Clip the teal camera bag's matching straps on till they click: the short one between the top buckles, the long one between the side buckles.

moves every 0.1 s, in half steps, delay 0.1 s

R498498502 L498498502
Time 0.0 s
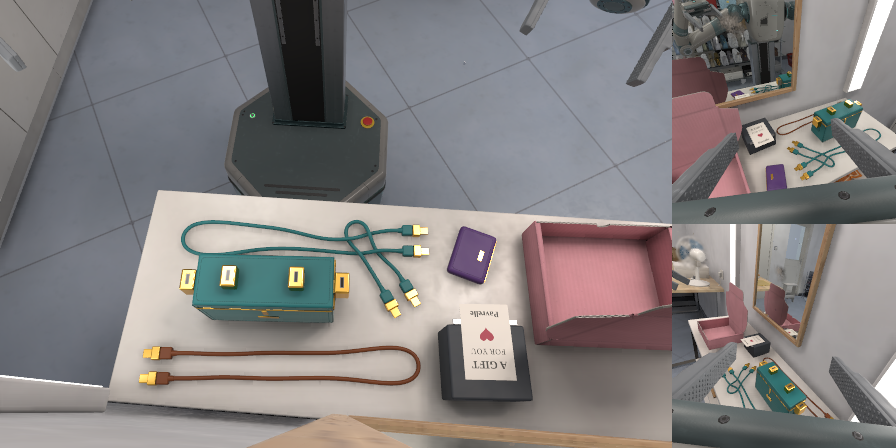C568 R433592342569530434432497427128e331635389 L571607344454544423411486544128e630650429

R504504502500498502500 L496502500500502500500
R512514502502496504485 L492510498502506498493
R528530500504490506500 L482524494504512496500
R544550498508486510486 L472540490508520494494
R564570494510480514500 L462556484512528492500
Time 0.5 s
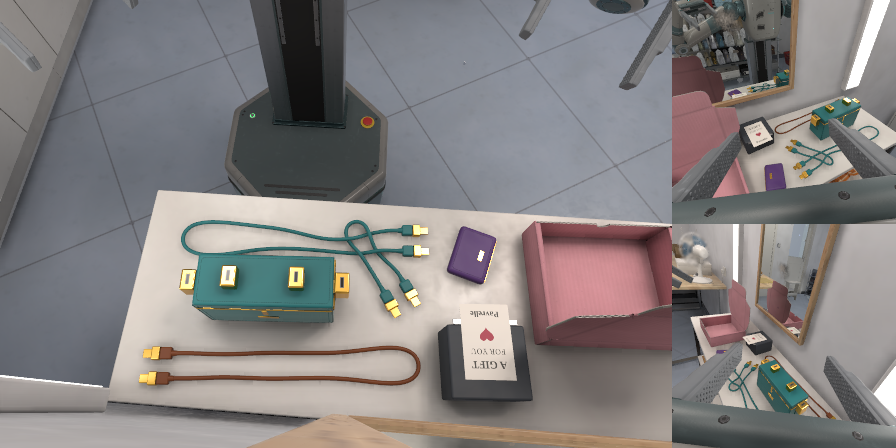C568 R435594341570532436434496425113e332636388 L569609343452545425413486547121e629650429

R578584491512476518486 L456568480514532492494
R586592491514474520500 L452574476514534490500
R590596491512474520486 L448576476512534488495
R590596491512474520500 L448576476510534488500
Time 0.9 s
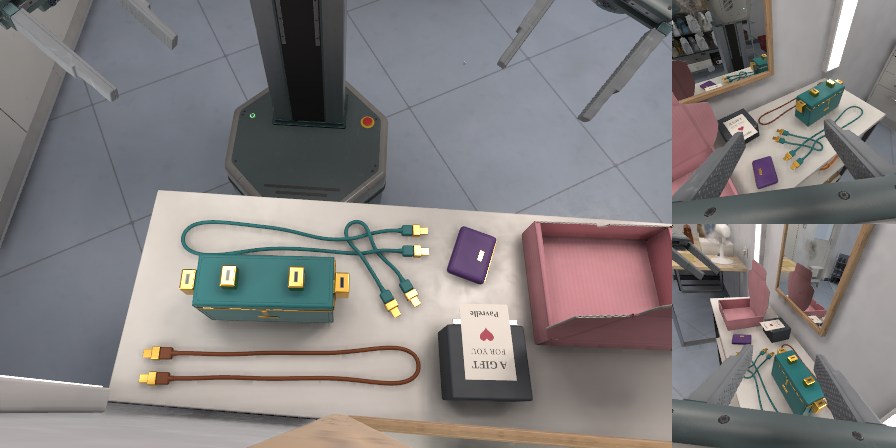C568 R447608339574543448445496417085e340641381 L562620340443553438422486561109e630649428

R590596493510474520487 L448576476508534488494
R590594491510474520500 L446574474508534486500
R588594491508476520486 L448576474508534486494
R588596489508476520500 L450574474506532486500
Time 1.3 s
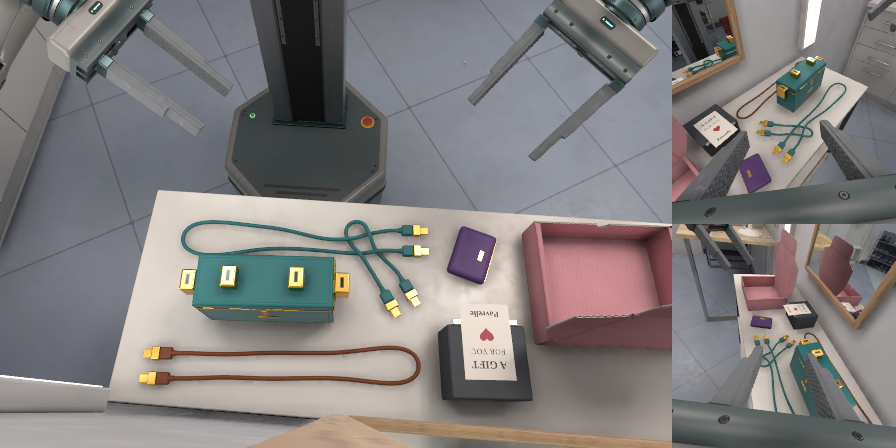C568 R463625337575555464459496409058e353646372 L553634335436561454435488575098e631644424

R586596489508478520486 L450576474506532486494
R586594489506478520500 L450574474504532484500
R586594491506478520500 L452576474502532484500
R584596491504476522500 L452576474502532484500
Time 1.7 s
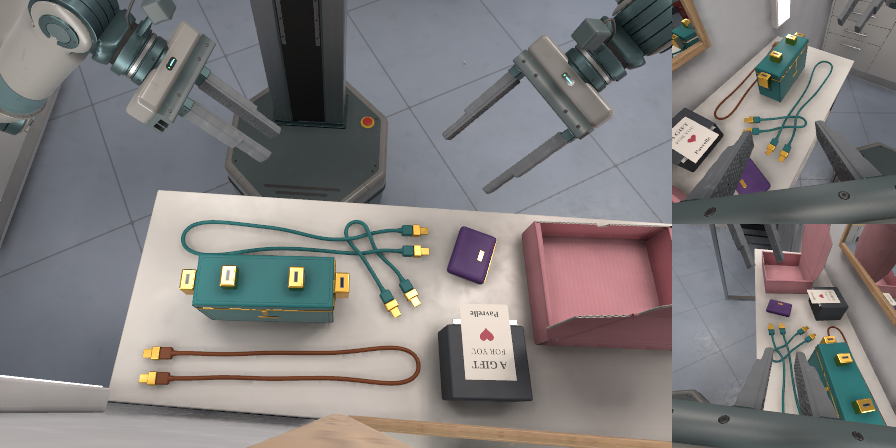C568 R479642335572566477472497404030e366651366 L545647330434568469450490586086e631640414

R582596491504476522500 L454578474500534484500
R580598491504476522500 L454578476500536482500
R578598491504476522500 L458580478498536482500
R572598494504476524500 L462582480498536482500
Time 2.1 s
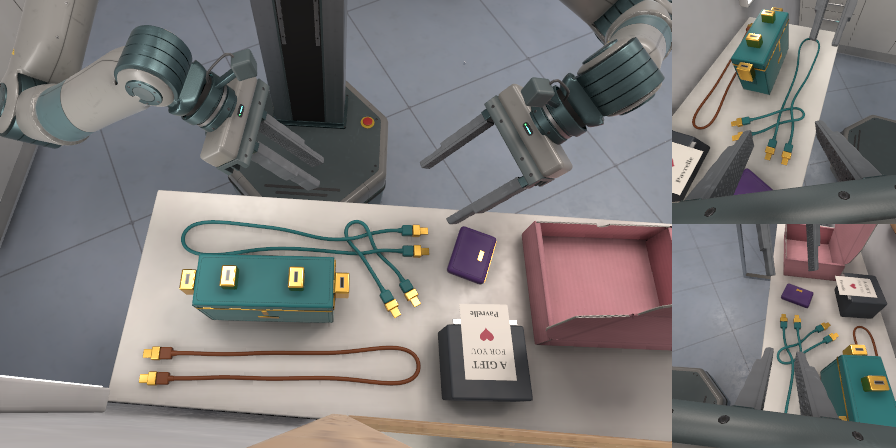C568 R492657333566574488485497401030e381653360 L538659326435574482465492593086e623648400

R566596494502474524500 L468584482496538482500
R554588498500476524500 L474578486494536482500
R542578500500478520500 L480570490494534484500
R526558502500484516500 L486552496496526486500
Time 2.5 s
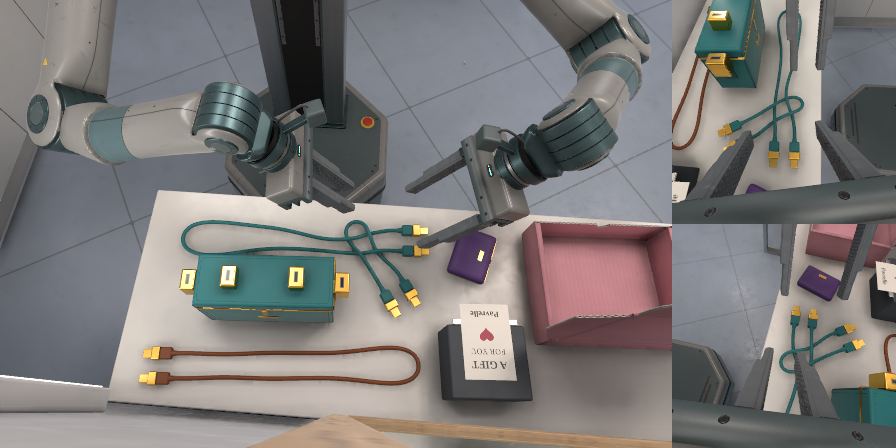C568 R506676331554584501503499400030e396653356 L531676322442581496489497599086e614654390

R516538502500488512500 L492534500496518490500
R508518502 L496518500
R502508502 L498508502498504498500
hold
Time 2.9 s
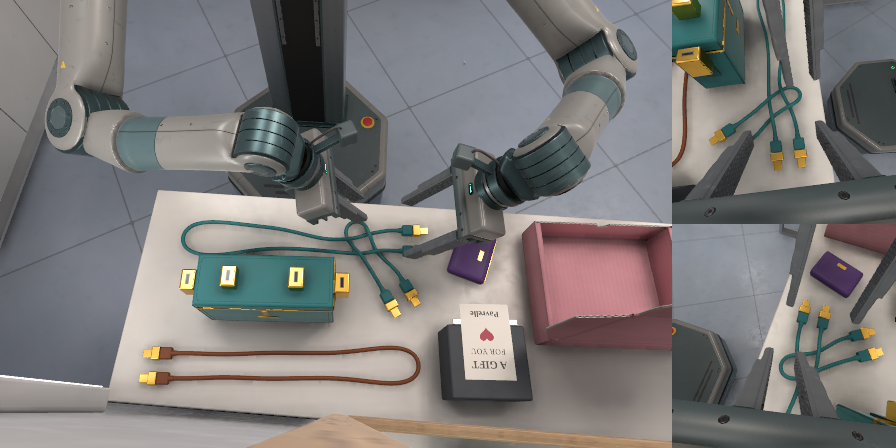C568 R510684331547588506511500401030e403652355 L530684321447585501502500600086e610656387

hold
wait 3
R498496504 L498496504
R496494504 L498494504
hold
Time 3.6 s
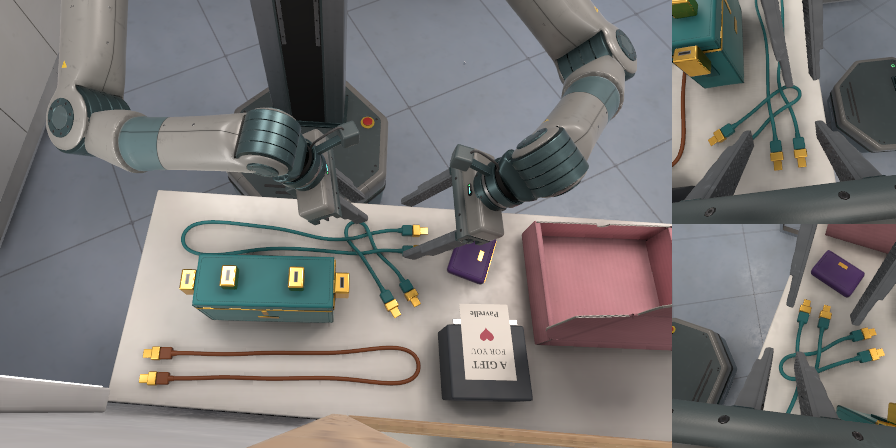C568 R510685331547588505511500401030e403653355 L530684321447585501502500600086e610656387

hold
hold
R500500502500500500497 L498498502500500498481
R500508502 L498506502
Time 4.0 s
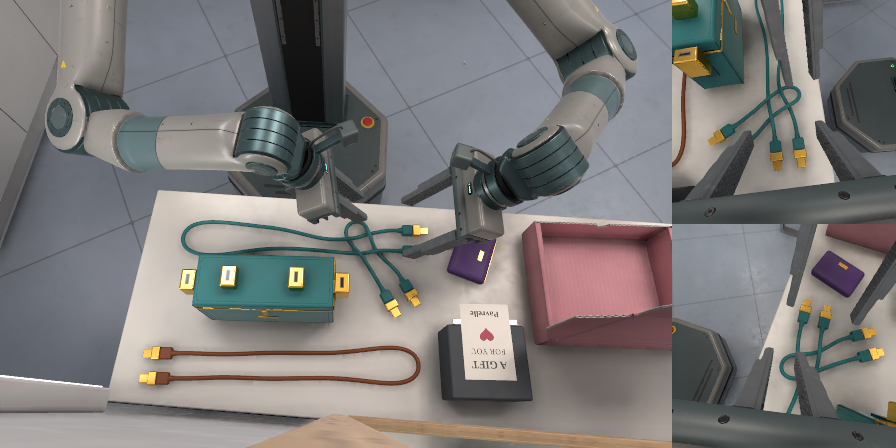C568 R510684331547588505511500401028e402652355 L530684321447585501502500600086e610656387

R500520502500500500495 L496514502500500500460
R500536502 L496524502500500500465
R502546502 L496532500500500500485
R500548502 L496534500
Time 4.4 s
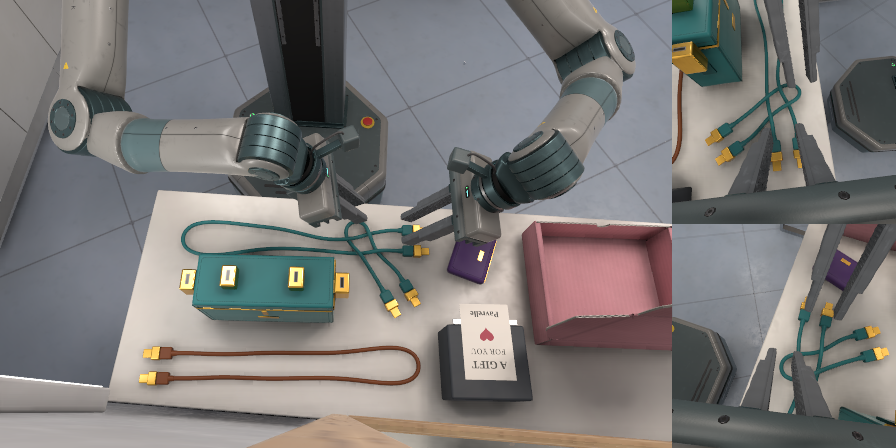C568 R510688331547588506511500401022e403654356 L529687321447585501502500600029e610657387

R500542502e504526514 L496534500
R498534500498500500500e504522512 L498530502e490520506
R498528502 L500528502
R498520502 L500524502
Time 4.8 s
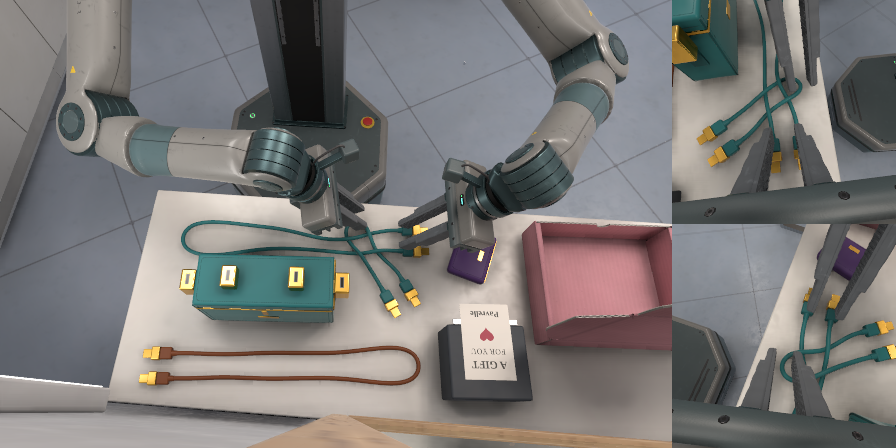C568 R510696331547588506512500401022e403658358 L529693321447585502502500600029e609659388

R498514502 L498520502
L498512502
hold
R498500502
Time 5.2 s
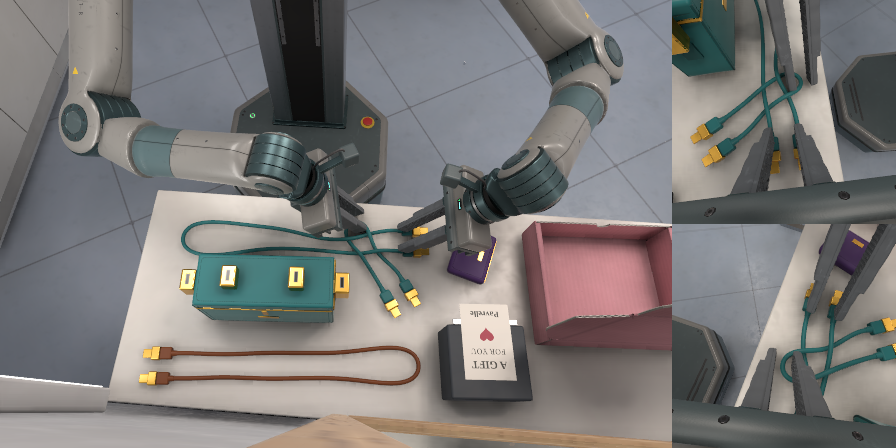C568 R510699331546588505511500401022e403660359 L529696321447585501502500600029e608661390

R498500502500500500478
hold
hold
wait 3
R498490502 L498502502
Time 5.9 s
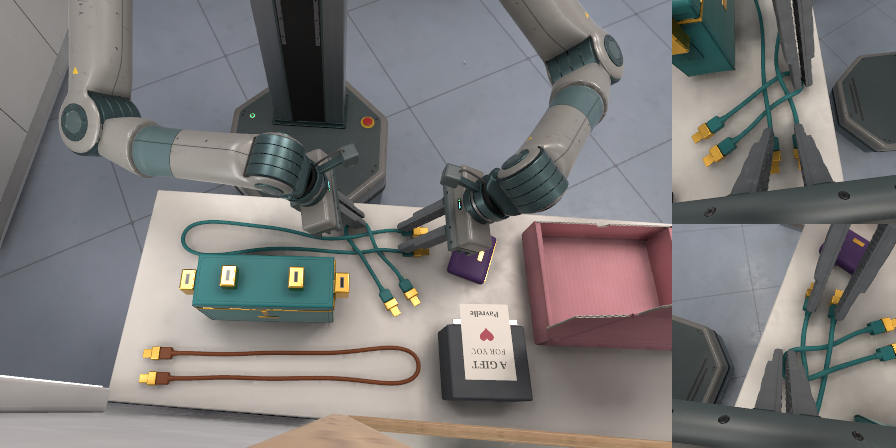C568 R510699331546588505511500401005e403660359 L529696321447585501502500600029e608661390

R498482500
R496466500
R496452500
R492434498
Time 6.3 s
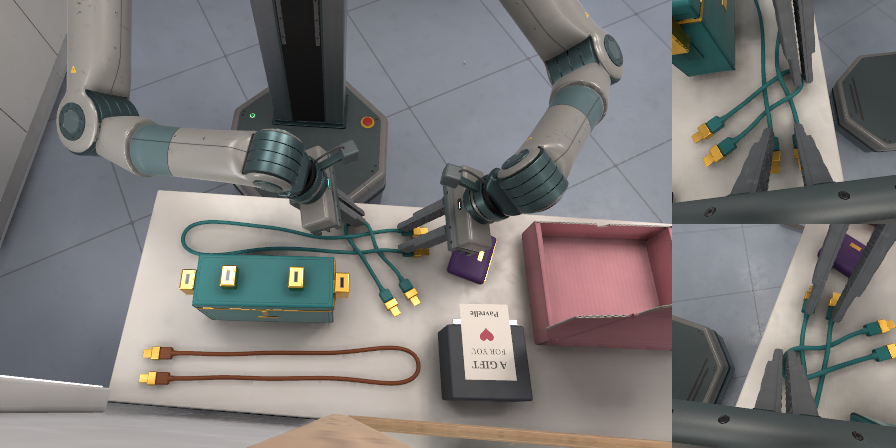C568 R510695331546588505511500401005e403659358 L529696321447585501502500600029e608661390

R488424496
R480420494
R474418492
R466418492
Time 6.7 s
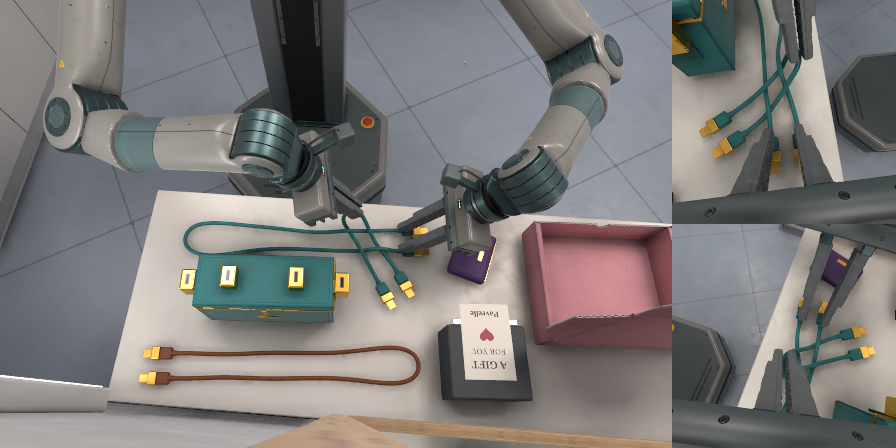C568 R508683330546588505511500401005e402652355 L529696321447585501502500600029e608661390

R462420490
R458424488
R454426490e476464490
R448428490
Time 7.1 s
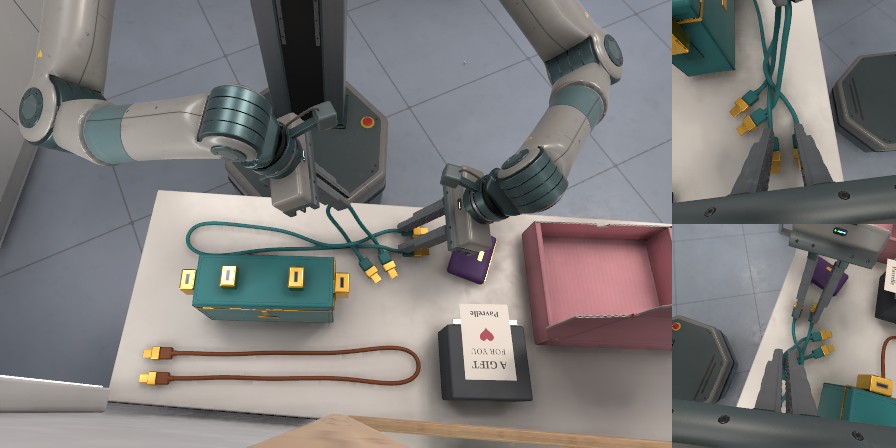C568 R501670328546588505511500401005e398645352 L529696321447585501502500600029e608661390

R444432490
R440436490
R438438490
R442436492
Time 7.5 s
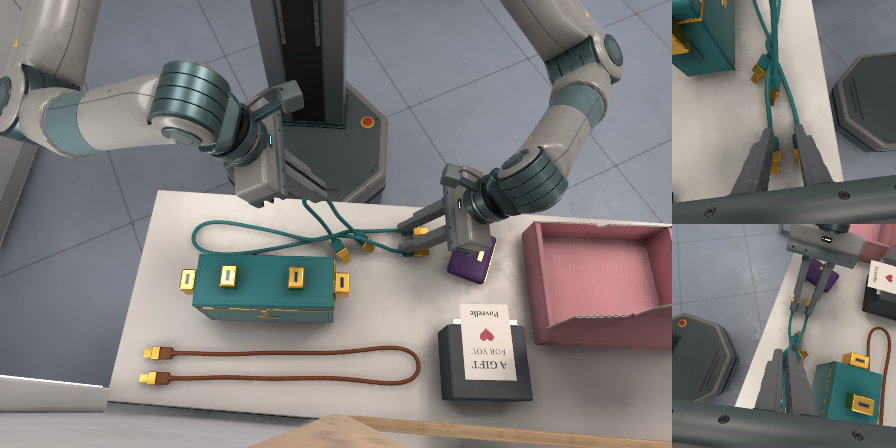C568 R492658326547588505511500401005e392639351 L529696321447585501502500600029e608661390

R448432494
R458426496
R468420496
R478418498
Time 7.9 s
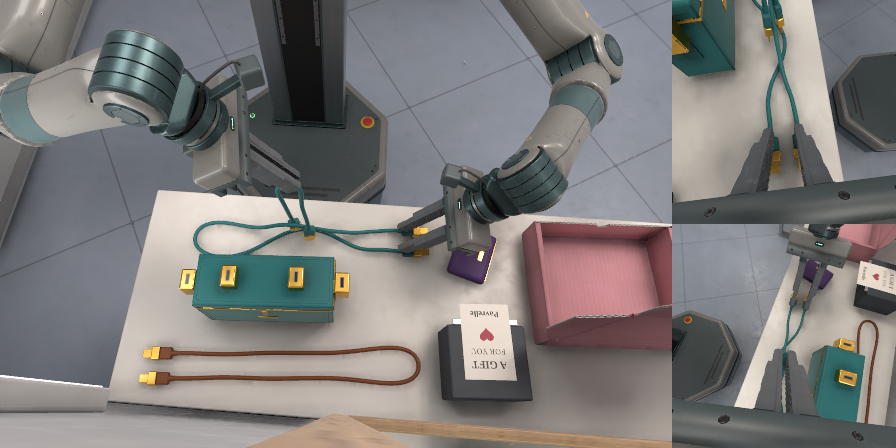C568 R483647325547588505511500401005e386632351 L529696321447585501502500600029e608661390

R484422500e498440488
R490436500e492446492
R494456500e492450494
R496476502
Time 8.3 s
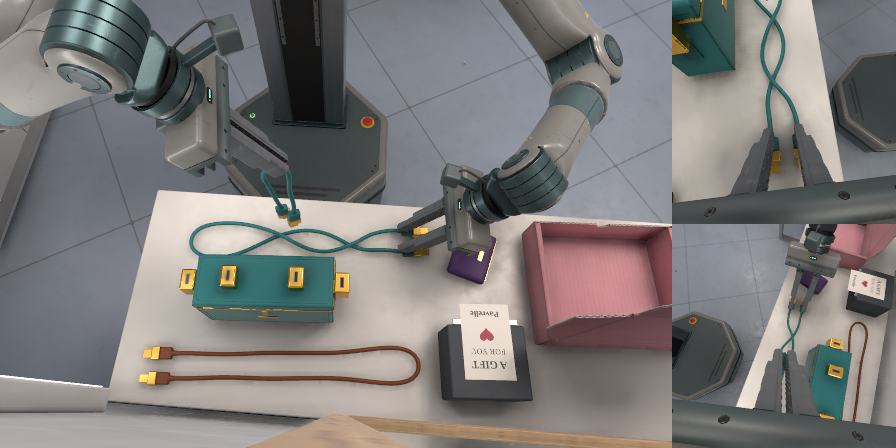C568 R481634324546589505511500401005e385622349 L529696321447585501502500600029e608661390

R498488502
hold
hold
hold
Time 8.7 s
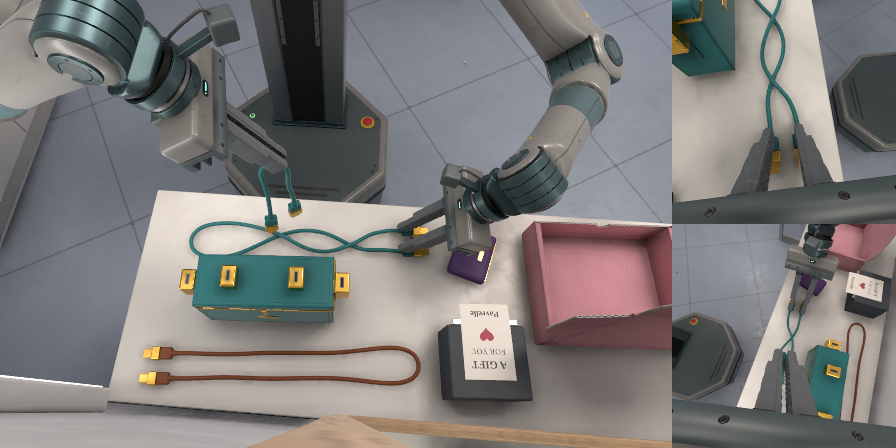C568 R481632324546588505511500401005e384618348 L529696321447585501502500600029e608661390

hold
hold
hold
hold
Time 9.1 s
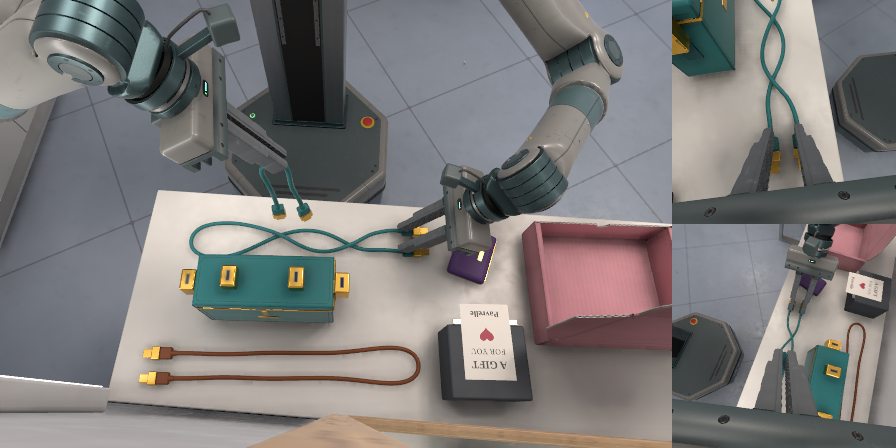C568 R481632324546588505511500401005e384618348 L529696321447585501502500600029e608661390

hold
hold
hold
hold
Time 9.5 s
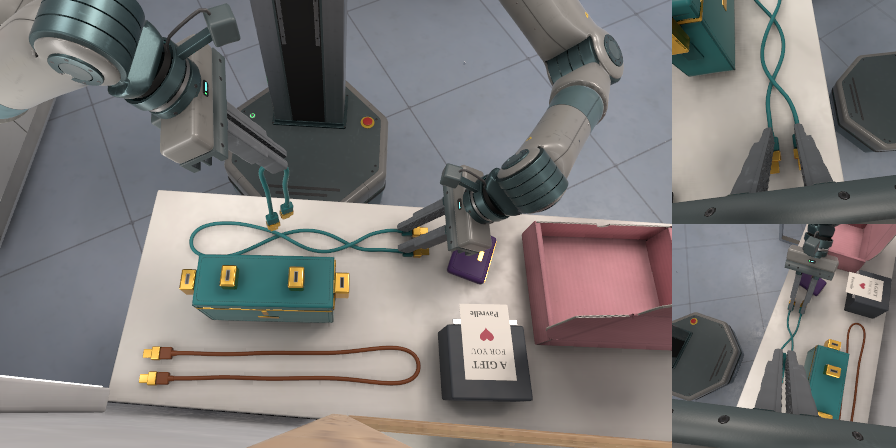C568 R481632324546588505511500401005e384618348 L529696321447585501502500600029e608661390

hold
hold
hold
hold
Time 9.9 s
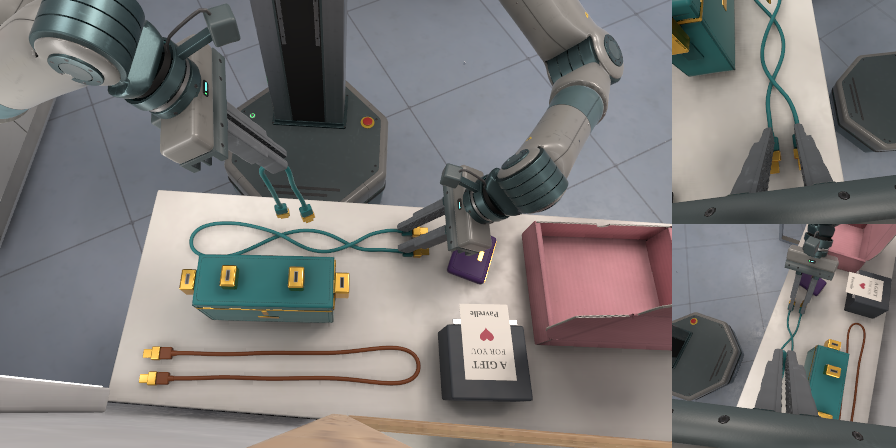C568 R481632324546588505511500401005e384618348 L529696321447585501502500600029e608661390

hold
hold
hold
hold
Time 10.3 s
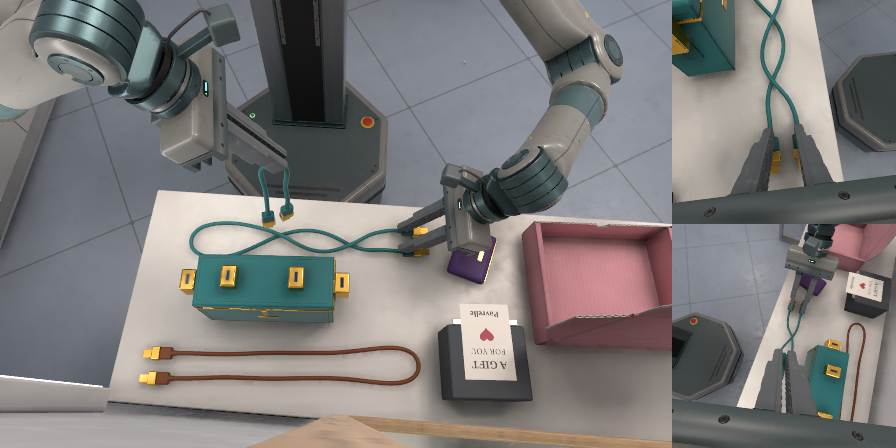C568 R481632324546588505511500401005e384618348 L529696321447585501502500600029e608661390

hold
hold
hold
hold
